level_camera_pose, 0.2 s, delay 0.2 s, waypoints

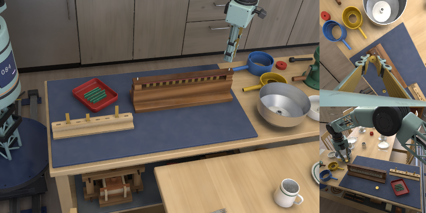R 349 870 1223, -1 100 1, -46 1 -89, 26. Base. Camera 1081, 5 69 72, 100 -8 0
R587718556499600501454501411026 B500500500

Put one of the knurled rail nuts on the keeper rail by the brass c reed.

R589723553500600500460500408000 B500501500
